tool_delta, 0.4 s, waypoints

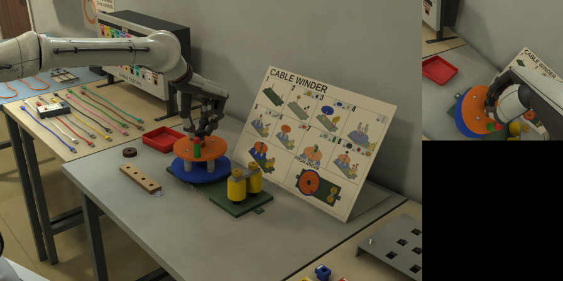R -44 560 1183, -1 100 0, 69 0 72, 24, tips 21 42 176, 34 87 178, 9 88 177, -14 61 79, -31 59 72. Base. Camera 700, -1 45 89, 100 2 0

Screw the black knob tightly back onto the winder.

R499501500500499481486t501516496i498492497m500493497r499500500l501500500 B500500500
